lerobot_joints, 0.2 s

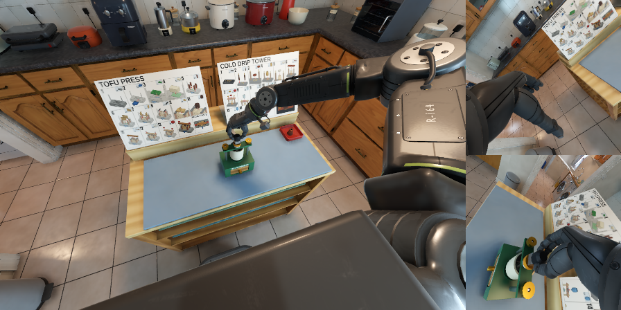R joints 108 47 -130 101 120 -29 -34, 516 -160 1002, -1 -2 -100, 42 91 -2, 20, tips 11 22 104, 20 55 105, 5 54 105, -8 34 51, -17 33 46. L joints 67 124 -59 121 106 -56 1, 325 489 1186, 0 0 -100, -100 0 0, 81, tips 13 10 103, 18 -89 104, 3 -89 105, -11 -90 102, -24 -88 86. Torso joints 804. Base. Head -17 54. Camera 122 -21 1464, 56 -17 -81, -29 -96 0
{"right_j1.pos": 107.8, "right_j2.pos": 47.4, "right_j3.pos": -130.2, "right_j4.pos": 100.9, "right_j5.pos": 119.7, "right_j6.pos": -28.8, "right_j7.pos": -33.9, "right_grip.pos": 24, "right_thumb_x.pos": 11.1, "right_thumb_y.pos": 22.0, "right_thumb_z.pos": 103.7, "right_index_x.pos": 19.8, "right_index_y.pos": 54.7, "right_index_z.pos": 105.0, "right_middle_x.pos": 4.8, "right_middle_y.pos": 53.7, "right_middle_z.pos": 104.5, "right_ring_x.pos": -8.0, "right_ring_y.pos": 33.6, "right_ring_z.pos": 51.1, "right_little_x.pos": -17.3, "right_little_y.pos": 32.8, "right_little_z.pos": 46.1, "left_j1.pos": 67.0, "left_j2.pos": 124.3, "left_j3.pos": -58.6, "left_j4.pos": 121.2, "left_j5.pos": 106.5, "left_j6.pos": -56.4, "left_j7.pos": 1.1, "left_grip.pos": 100, "left_thumb_x.pos": 12.6, "left_thumb_y.pos": 10.3, "left_thumb_z.pos": 103.3, "left_index_x.pos": 17.8, "left_index_y.pos": -89.0, "left_index_z.pos": 104.3, "left_middle_x.pos": 3.4, "left_middle_y.pos": -89.5, "left_middle_z.pos": 105.3, "left_ring_x.pos": -10.6, "left_ring_y.pos": -90.1, "left_ring_z.pos": 102.1, "left_little_x.pos": -23.7, "left_little_y.pos": -87.8, "left_little_z.pos": 85.8, "t1.pos": 804.3, "forward.pos": 0.0, "left.pos": 0.0, "turn_left.pos": 0.0, "pan.pos": -17.1, "tilt.pos": 54.4}

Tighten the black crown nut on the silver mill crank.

{"right_j1.pos": 120.0, "right_j2.pos": 40.1, "right_j3.pos": -147.9, "right_j4.pos": 108.0, "right_j5.pos": 100.2, "right_j6.pos": -12.4, "right_j7.pos": 5.2, "right_grip.pos": 6, "right_thumb_x.pos": 15.3, "right_thumb_y.pos": 34.1, "right_thumb_z.pos": 100.5, "right_index_x.pos": 18.7, "right_index_y.pos": 47.6, "right_index_z.pos": 102.9, "right_middle_x.pos": 4.7, "right_middle_y.pos": 48.9, "right_middle_z.pos": 102.5, "right_ring_x.pos": -8.1, "right_ring_y.pos": 33.7, "right_ring_z.pos": 50.3, "right_little_x.pos": -17.2, "right_little_y.pos": 32.7, "right_little_z.pos": 45.2, "left_j1.pos": 67.0, "left_j2.pos": 124.3, "left_j3.pos": -58.8, "left_j4.pos": 121.2, "left_j5.pos": 106.5, "left_j6.pos": -56.3, "left_j7.pos": 1.0, "left_grip.pos": 100, "left_thumb_x.pos": 12.6, "left_thumb_y.pos": 10.3, "left_thumb_z.pos": 103.3, "left_index_x.pos": 17.8, "left_index_y.pos": -89.0, "left_index_z.pos": 104.3, "left_middle_x.pos": 3.4, "left_middle_y.pos": -89.5, "left_middle_z.pos": 105.3, "left_ring_x.pos": -10.6, "left_ring_y.pos": -90.1, "left_ring_z.pos": 102.1, "left_little_x.pos": -23.7, "left_little_y.pos": -87.8, "left_little_z.pos": 85.8, "t1.pos": 804.6, "forward.pos": -0.1, "left.pos": 0.0, "turn_left.pos": 0.0, "pan.pos": -17.1, "tilt.pos": 54.4}
